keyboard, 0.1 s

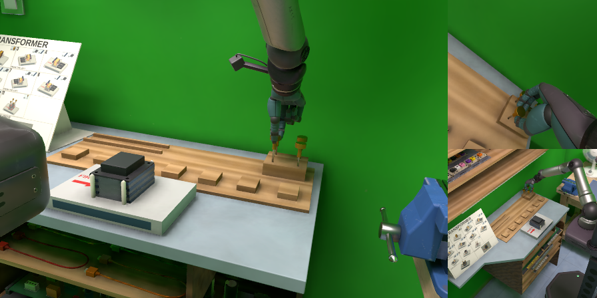R 138 256 813, 0 100 0, 27 0 96, 17, tips 15 32 124, 23 64 125, 6 63 125, -10 41 57, -21 40 52. Base. Camera 361, 2 34 94, 100 -6 0

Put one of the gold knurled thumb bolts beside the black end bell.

> a6 r17 s3 q2 x15 ring -1 1 -1 little 0 1 -1
